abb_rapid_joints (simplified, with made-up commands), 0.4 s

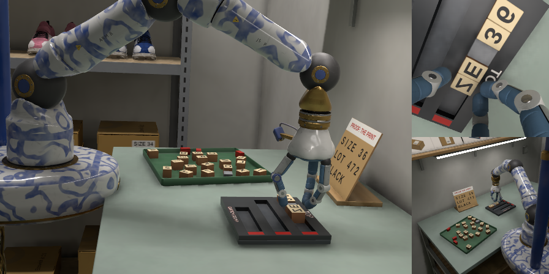R joints 26 50 7 70 -5 61 -17, 599 -205 53, 0 2 -100, 100 -2 0, 24, tips 0 -44 146, 7 4 147, -7 4 147. Torso joints 537. Base. Camera 259 -1115 372, 14 97 -21, 99 -14 5
MoveAbsJ [25.6,49.6,7.5,69.9,-5.0,61.4,-17.1], v10, fine, tool0;
g_MoveTo 24.4;
Set_thumb [0.0,-43.5,146.4];
Set_index [7.5,4.0,146.9];
Set_middle [-7.4,4.3,147.0];
Set_torso [536.9];
Set_base [0.0,0.0,0.0];

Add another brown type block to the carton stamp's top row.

MoveAbsJ [21.5,36.7,10.5,90.3,-6.4,54.3,-12.8], v300, fine, tool0;
g_MoveTo 23.4;
Set_thumb [0.0,-43.9,146.2];
Set_index [6.5,3.9,147.1];
Set_middle [-6.6,4.0,146.0];
Set_base [-0.1,0.1,0.0];
